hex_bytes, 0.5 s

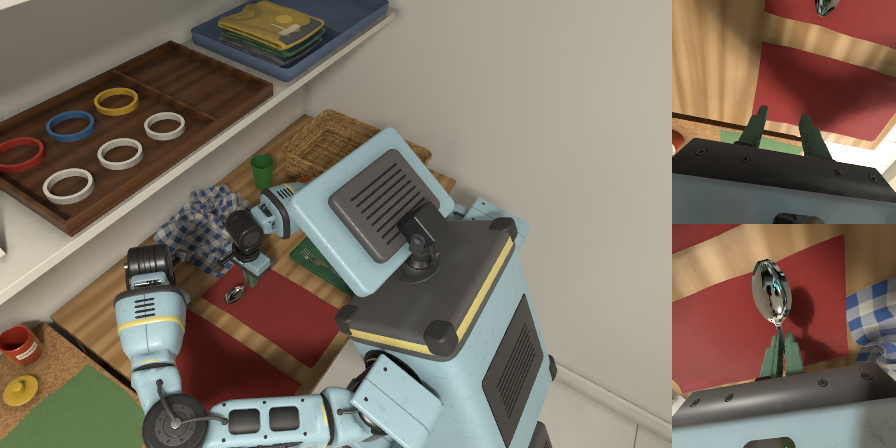R -156 1018 703, 1 100 0, -80 1 60, 6. L -304 926 529, 0 100 1, 84 1 -54, 44. Base. Camera 1867, 5 74 67, 100 -7 0

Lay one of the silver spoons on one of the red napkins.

8608198267FE812787FFF7F37F380A7E57F784298E800800800
